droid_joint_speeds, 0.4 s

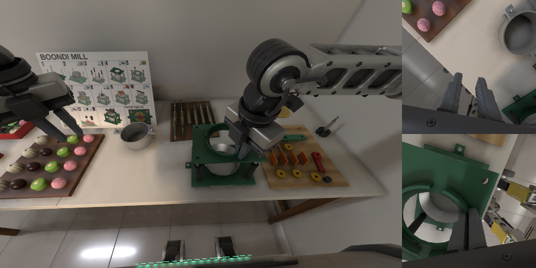R joints 95 41 -87 132 -83 93 -28, 302 -117 1005, 0 0 -100, -87 -48 0, 3. L joints 137 70 -124 124 -72 91 -96, 341 290 1061, 0 0 -100, 57 -82 0, 22. Torso joints 425. Base. Camera 118 -4 1295, 66 -4 -75, -6 -100 0

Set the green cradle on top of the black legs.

[-0.06, 0.02, -0.05, 0.04, -0.12, -0.05, 0.02, 1.00, 0.00, 0.00, 0.00, 0.00, 0.00, 0.00, 0.00, 0.80, 0.000, 0.000, 0.000, 0.000]
